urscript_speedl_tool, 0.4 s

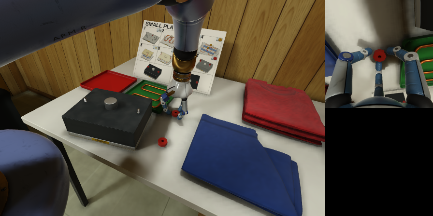R 83 397 510, 1 100 1, -39 -1 92, 38, tips 0 -26 147, 25 14 147, -23 13 147. Camera 416, 4 60 80, 100 -7 0

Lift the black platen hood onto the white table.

speedl(in_tool([0.000, 0.000, -0.029, 0.00, 0.00, 0.00]), a=5)
rq_move(165)
set_thumb([0.000, -0.015, 0.000])
set_index([0.006, 0.004, 0.000])
set_middle([-0.011, 0.007, 0.000])
